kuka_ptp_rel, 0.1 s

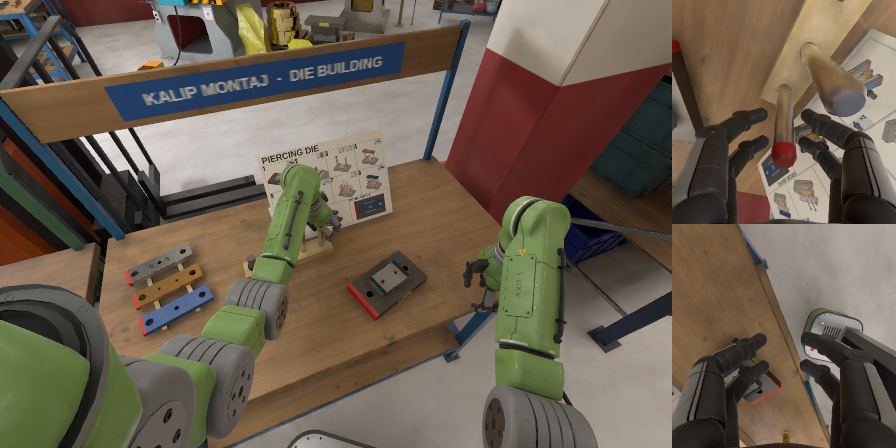R joints 3 -17 86 41 125 141 -73, 503 -221 188, 0 0 -100, -96 -27 0, 37, tips 18 -26 146, 18 27 146, -18 27 147, -18 -27 147. L joints 4 25 20 58 42 -106 -85, 667 200 104, 26 -13 -96, 44 90 0, 36, tips 18 26 147, 18 -26 146, -18 -26 147, -18 26 147. Torso joints 836. Base. Camera 110 19 818, 62 16 -76, 25 -97 0

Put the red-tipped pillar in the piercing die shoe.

R: GRIP(37.4)
L: GRIP(36.3)
